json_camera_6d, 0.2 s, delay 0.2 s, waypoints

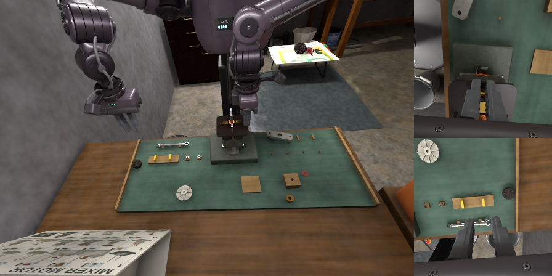R -227 -32 604, 13 66 74, -99 6 11, 22. L 129 -57 650, 13 67 73, -5 74 -67, 7. Base. Camera 623, -13 -66 -74
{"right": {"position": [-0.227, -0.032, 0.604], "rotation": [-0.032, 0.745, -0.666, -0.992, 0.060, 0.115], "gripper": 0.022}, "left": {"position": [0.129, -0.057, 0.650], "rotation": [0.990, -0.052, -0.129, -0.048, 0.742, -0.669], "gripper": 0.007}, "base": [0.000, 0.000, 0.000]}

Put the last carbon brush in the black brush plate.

{"right": {"position": [-0.226, -0.032, 0.605], "rotation": [-0.033, 0.745, -0.666, -0.993, 0.054, 0.110], "gripper": 0.022}, "left": {"position": [0.123, -0.057, 0.651], "rotation": [0.991, -0.052, -0.120, -0.042, 0.743, -0.668], "gripper": 0.005}, "base": [0.000, 0.000, 0.000]}
